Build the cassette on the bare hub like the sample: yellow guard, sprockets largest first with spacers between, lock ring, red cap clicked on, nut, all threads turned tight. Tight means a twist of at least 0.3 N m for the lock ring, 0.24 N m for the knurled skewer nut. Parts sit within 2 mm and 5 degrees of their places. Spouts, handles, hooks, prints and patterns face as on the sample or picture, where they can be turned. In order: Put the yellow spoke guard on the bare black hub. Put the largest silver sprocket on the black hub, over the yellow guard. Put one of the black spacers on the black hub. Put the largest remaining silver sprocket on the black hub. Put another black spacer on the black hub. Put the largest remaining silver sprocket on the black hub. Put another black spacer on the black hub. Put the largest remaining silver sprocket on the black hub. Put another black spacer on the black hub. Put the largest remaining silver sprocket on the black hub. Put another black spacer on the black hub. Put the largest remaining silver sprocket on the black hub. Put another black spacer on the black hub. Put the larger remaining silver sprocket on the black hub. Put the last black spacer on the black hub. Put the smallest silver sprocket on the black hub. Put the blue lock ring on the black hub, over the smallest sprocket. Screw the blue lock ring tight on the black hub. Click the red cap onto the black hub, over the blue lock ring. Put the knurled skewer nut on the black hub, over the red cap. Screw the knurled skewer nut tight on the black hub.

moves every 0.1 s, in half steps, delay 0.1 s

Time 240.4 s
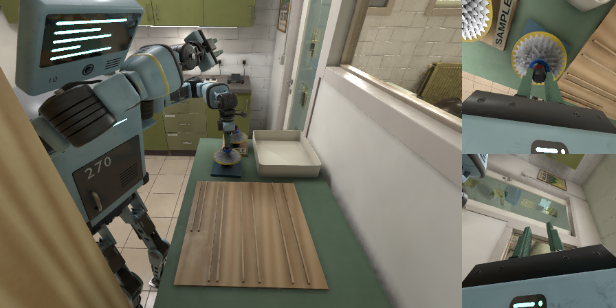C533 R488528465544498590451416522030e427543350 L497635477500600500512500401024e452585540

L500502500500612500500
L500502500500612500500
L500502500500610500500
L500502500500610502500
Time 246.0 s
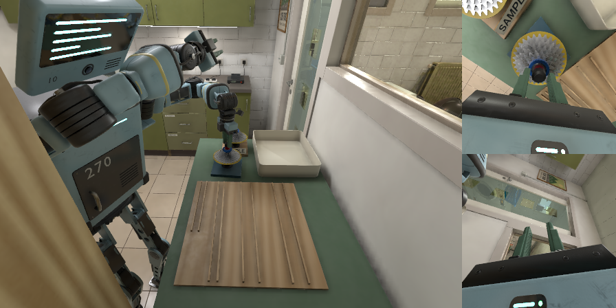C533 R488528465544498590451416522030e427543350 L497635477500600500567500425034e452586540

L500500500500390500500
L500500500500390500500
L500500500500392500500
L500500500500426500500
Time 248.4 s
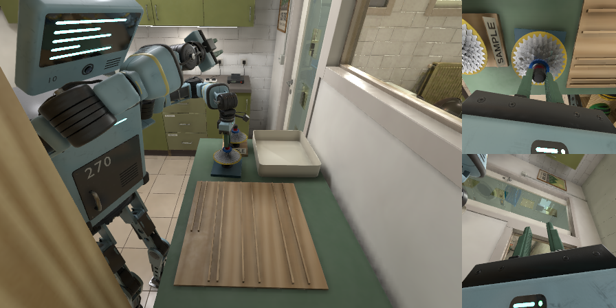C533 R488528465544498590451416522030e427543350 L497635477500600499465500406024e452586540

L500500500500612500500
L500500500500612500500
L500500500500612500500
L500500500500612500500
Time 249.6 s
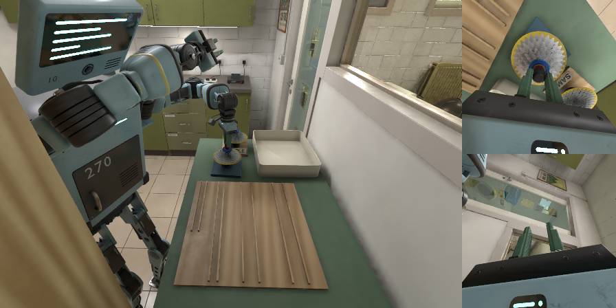C533 R489528465544498590451416522030e427543350 L497635477500600499479501598024e452587540

L498502500500610502500e502492500
L498502500500612502500
L498502500500610500500
L498502500500576500500
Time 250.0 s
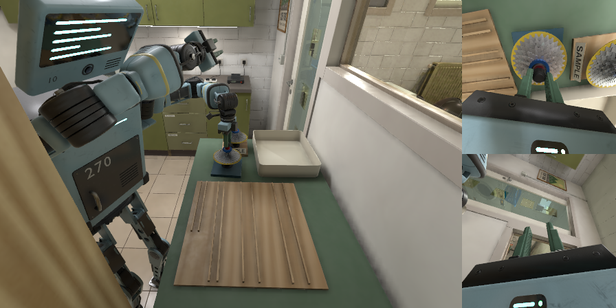C533 R489528465544498590451416522030e427544350 L497635477500600499547501588024e452586540

L498502500500532500500
hold
hold
L498502500500498500510
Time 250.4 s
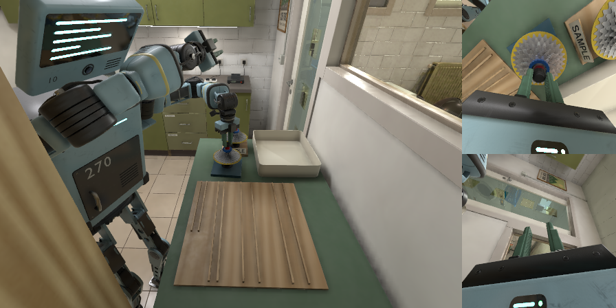C533 R488528465544498590451416522030e427543350 L497635477500600500575500566024e452586540

hold
L500500500
hold
L502500500500496500500
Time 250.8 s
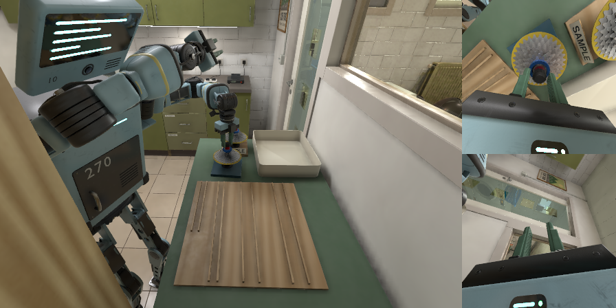C533 R488528465544498590451416522030e427543350 L496635477500600500574500567034e452586540

L500500500500466500500
L500500500500426500500
L500500500500404500500
L500500500500398500500
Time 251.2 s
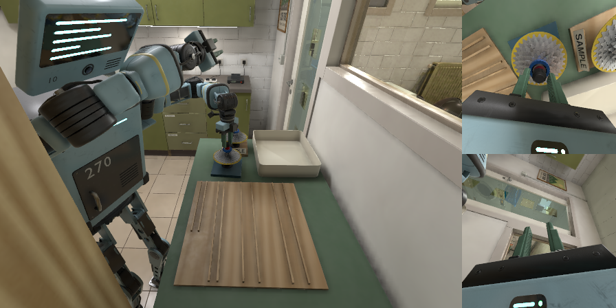C533 R488528465544498590451416522030e427543350 L496635477500600500546500589034e452586540

L500500500500398500500
L500500500500398500500
L500500500500398500500
L500500500500398500500
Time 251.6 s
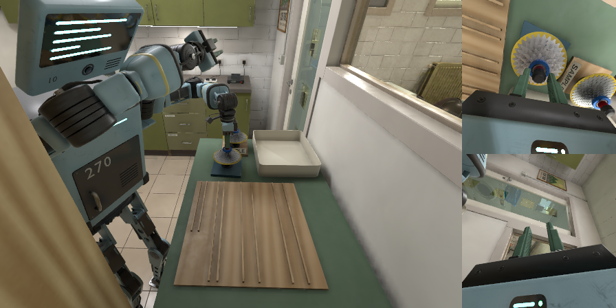C533 R488528465544498590451416522030e427543350 L496635477500600500481500598034e452586540

L500500500500398500500
L500500500500398500500
L500500500500396500500
L500500500500398500500
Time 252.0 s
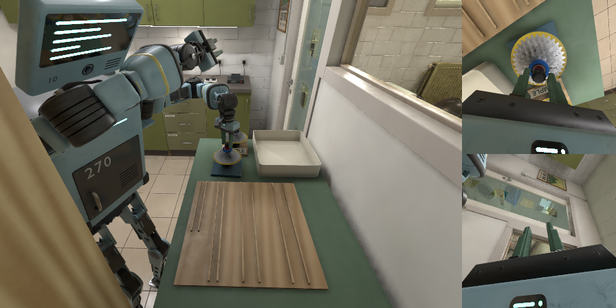C533 R488528465544498590451416522030e427543350 L496635477500600500414500550034e452586540

L500500500500398500500
L500500500500398500500
L500500500500396500500
L500500500500398500500
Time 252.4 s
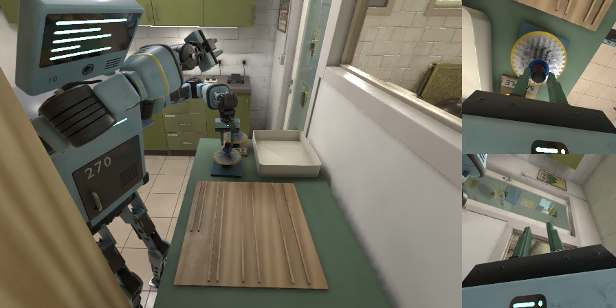C533 R488528465544498590451416522030e427543350 L496635477500600499401500486034e452586540

L500500500500398500500
L500500500502398500500
L500500500502398500500
L500500500500398498500
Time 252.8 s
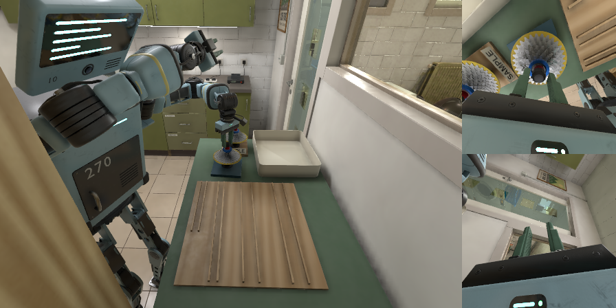C533 R488528465544498590451416522030e427543350 L496635477500600500438500422034e452587540

L500500500500398498500
L500500500500400500500
L500500500500432500500
L500500500500472500500
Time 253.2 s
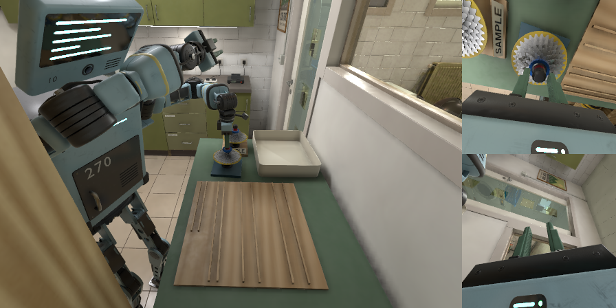C533 R488528465544498590451416522030e427543350 L496635477500600500509500400034e452587540

hold
L500500500500500500480
hold
hold
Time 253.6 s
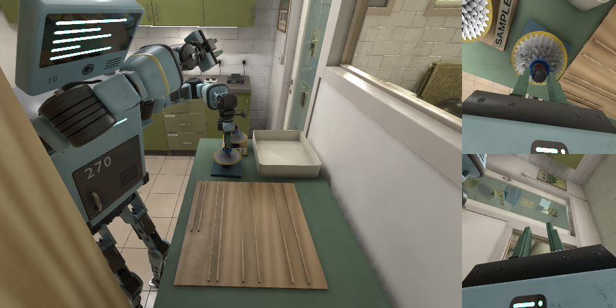C533 R488528465544498590451416522030e427543350 L496635477500600500521500402025e452587540

hold
L500500500500504500500
L500500500500534500500e500492500
L500500500500574500500
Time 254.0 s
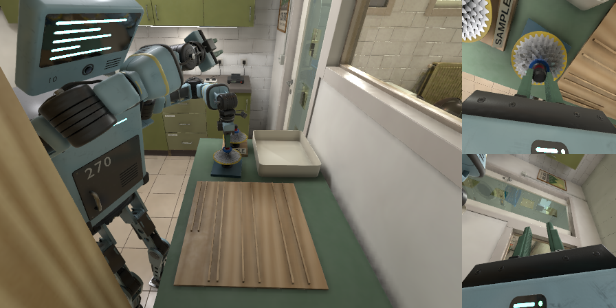C533 R488528465544498590451416522030e427543350 L496635477500600500517500401024e452586540

L500500500500596500500
L500500500500602500500
L500500500500602500500
L500500500500602500500
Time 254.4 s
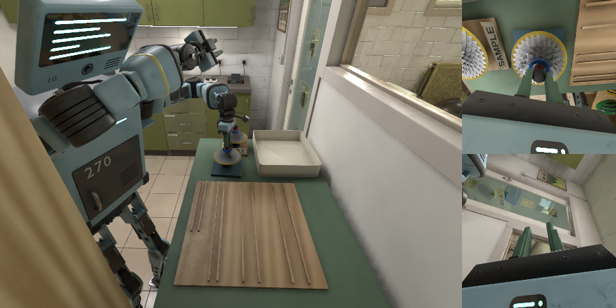C533 R488528465544498590451416522030e427544350 L496635477501600500450500413024e452586540

L500500500500602500500
L500500498500602502500
L500500498500602502500
L500500498500602500500
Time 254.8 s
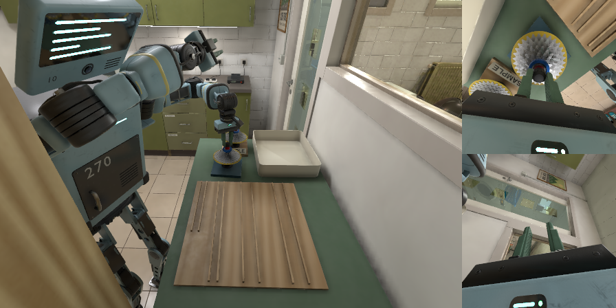C533 R488528465544498590451416522030e427544350 L497635477500600500404500471024e452586540

L500500498500602500500
L500500498500602502500
L498500498500602502500
L498500498500600500500
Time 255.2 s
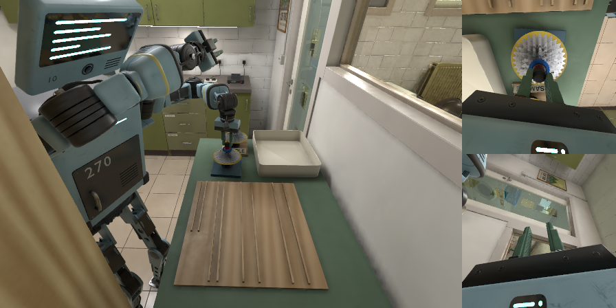C533 R488528465544498590451416522030e427544350 L497635477500600500410500545024e452586540

L498500498500602502500
L498500498500600502500
L498500498500578500500
L498500500500550502500
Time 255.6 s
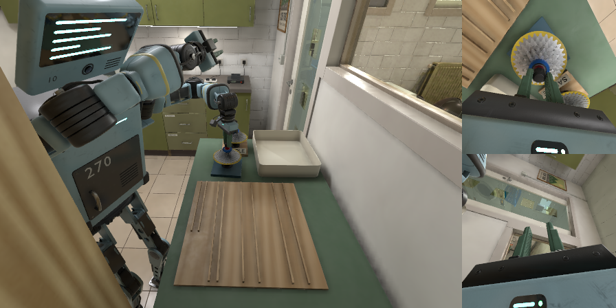C533 R489528465544498590451416522030e427544350 L497635477500600499455501590024e452586540

L498500500500534502500
L498500500500528500500
L498502500500528500500
L498502500500530500500
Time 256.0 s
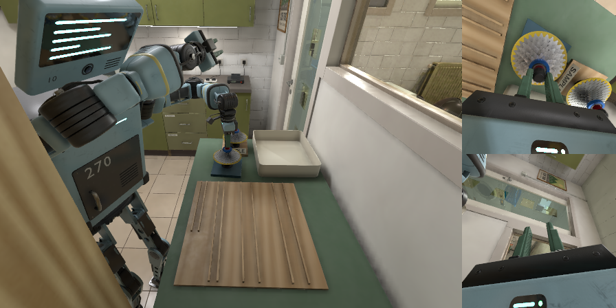C533 R489528465544498590451416522030e427544350 L497635477500600499486501599024e452587540

L498502500500532500500
L500500500500490500500
hold
hold
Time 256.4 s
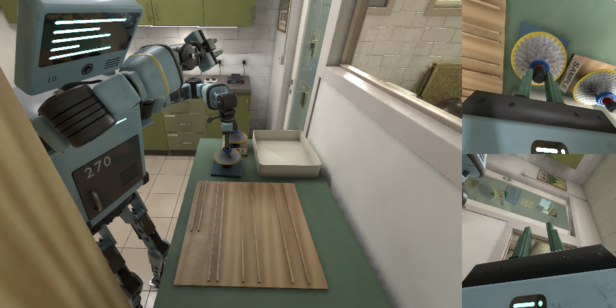C533 R488528465544498590451416522030e427544350 L496635477500600499490501599025e452587540

hold
hold
L502500500500502500500
L502500500500506500500
hold
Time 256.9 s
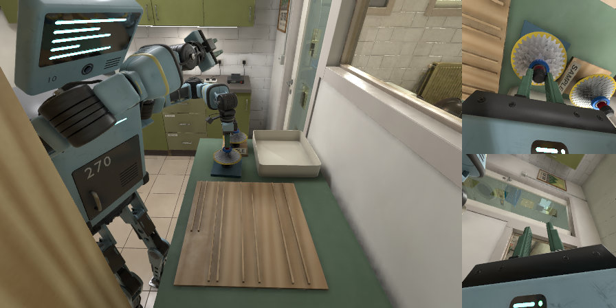C533 R488528465544498590451416522030e427544350 L496635477500600500490500599025e452587540

hold
L502500500500504500500
L502500500500506500500
hold
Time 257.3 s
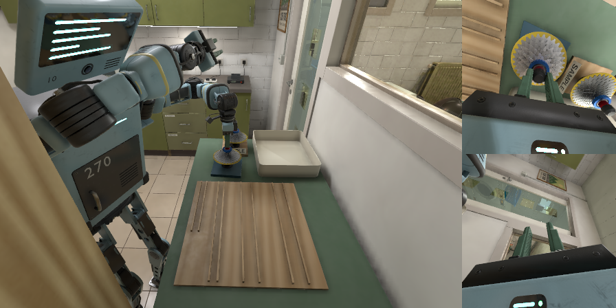C533 R488528465544498590451416522030e427544350 L496635477500600500493500600025e452587540

hold
L502500500500504500500
hold
hold
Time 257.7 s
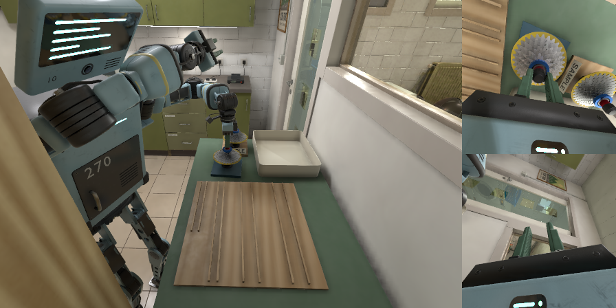C533 R488528465544498590451416522030e427544350 L496635477500600500494500600025e452587540

L502500500498504500500
L502500500498506500500
hold
hold
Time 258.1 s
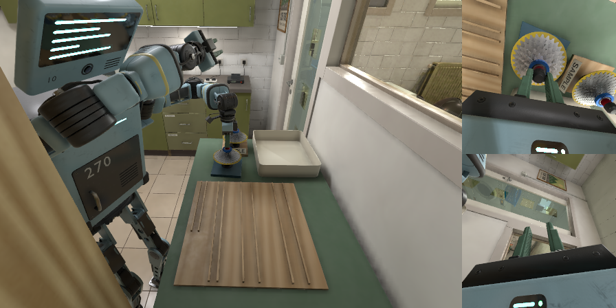C533 R488528465544498590451416522030e427544350 L496635477500600500496500600025e452587540

L502500500500504500500
L502500500500506500500
hold
hold
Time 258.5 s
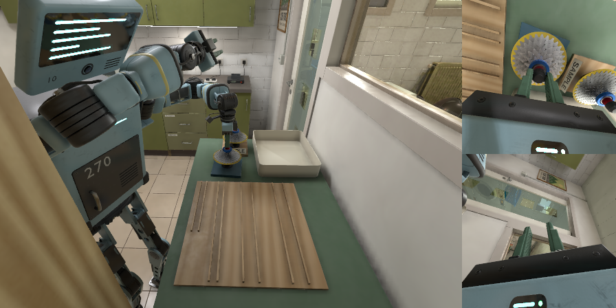C533 R488528465544498590451416522030e427544350 L496635477500600500498500600025e452587540

L502500500498504500500
hold
hold
L502500500500506500500
hold
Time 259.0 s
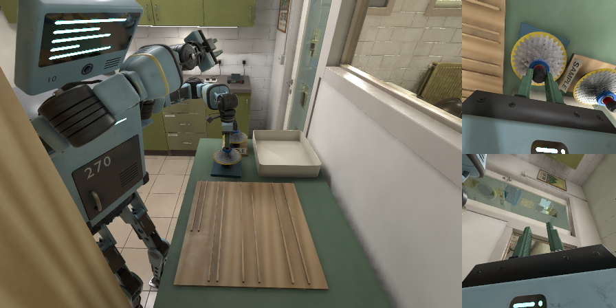C533 R488528465544498590451416522030e427544350 L496635477500600500499500600025e452587540

hold
L502500500500506498510
hold
hold
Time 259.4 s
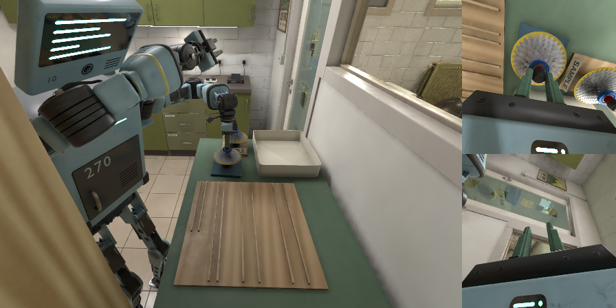C533 R488528465544498590451416522030e427544350 L497635477500600500501500600033e452587540

hold
hold
hold
L500480500500500500507
L500460500500500500521
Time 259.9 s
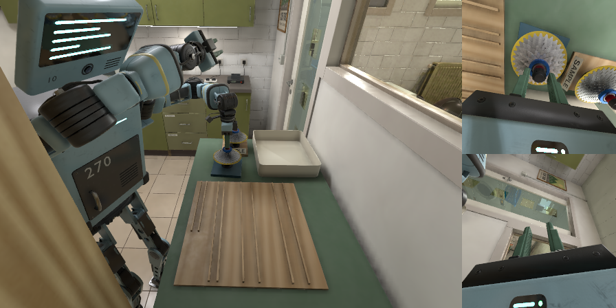C533 R488528465544498590451416522030e427544350 L497634477500600500503500600039e452587540

L500438500
L500426500500500500513
L500426500
L502434500500498502504
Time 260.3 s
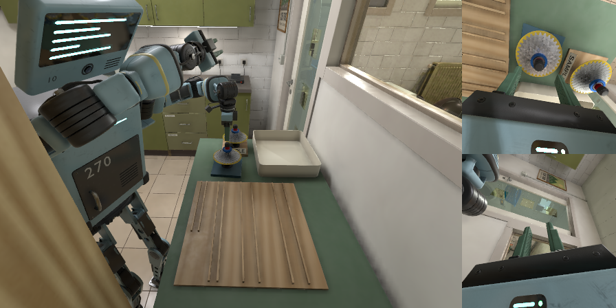C533 R488528465544498590451416522030e427543350 L497619477501600499503501600066e454585539

L502452500
L500468500500500500500
L500484500
hold
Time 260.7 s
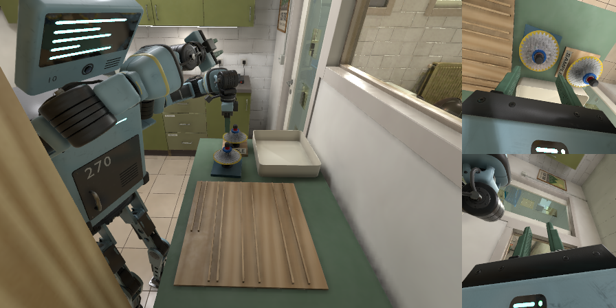C533 R489528465544498590451416522030e427544350 L497612477500600499502501600070e456585537

hold
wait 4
L500502498
hold
hold
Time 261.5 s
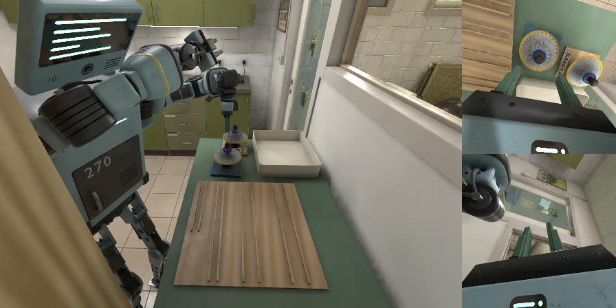C533 R488528465544498590451416522030e427544350 L497612477500600499502501600070e456585537

hold
hold
hold
hold
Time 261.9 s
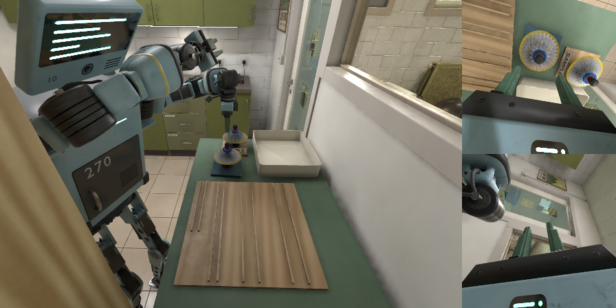C533 R488528465544498590451416522030e427544350 L497612477500600499502501600070e456585537

hold
hold
hold
hold
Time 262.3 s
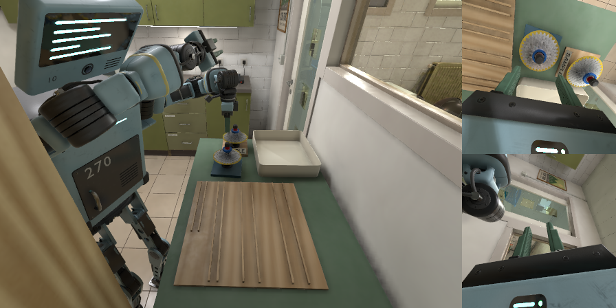C533 R488528465544498590451416522030e427544350 L497612477500600499502501600070e456585537

done
